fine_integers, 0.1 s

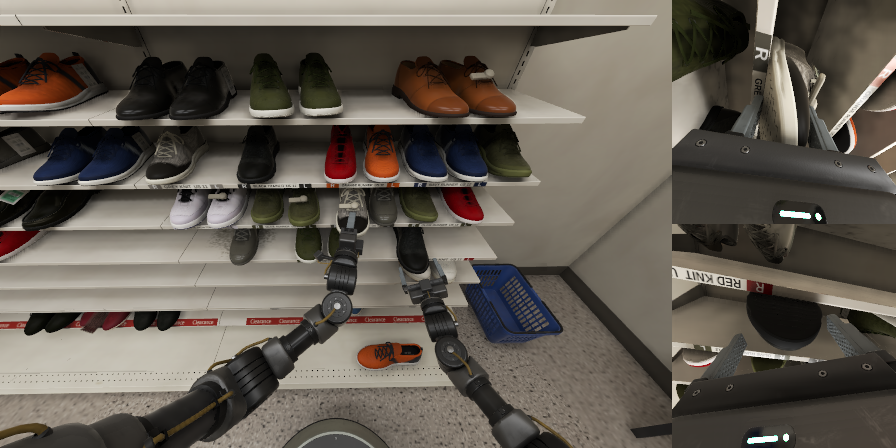R 620 -291 732, 100 4 2, -3 92 -39, 110. L 681 -53 887, 98 -18 10, -10 2 100, 55. Base. Head 0 42. Camera 134 0 1374, 74 0 -67, 0 -100 0
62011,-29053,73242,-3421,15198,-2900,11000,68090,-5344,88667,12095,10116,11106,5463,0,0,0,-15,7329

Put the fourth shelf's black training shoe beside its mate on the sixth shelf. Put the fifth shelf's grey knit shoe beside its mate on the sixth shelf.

61960,-29301,73247,-6909,13648,-5217,11000,68098,-5367,88698,12101,10118,11102,4472,2,0,1,-1,7326
